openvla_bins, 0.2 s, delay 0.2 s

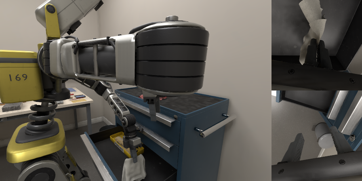R 80 93 516, 13 94 30, 38 -33 86, 56. L -7 367 683, 15 99 -2, 56 -10 -82, 4. Base. Camera 614, 0 -98 -20

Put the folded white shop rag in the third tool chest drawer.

128 128 128 128 128 128 131 123 135 137 123 129 124 3 128 128 128
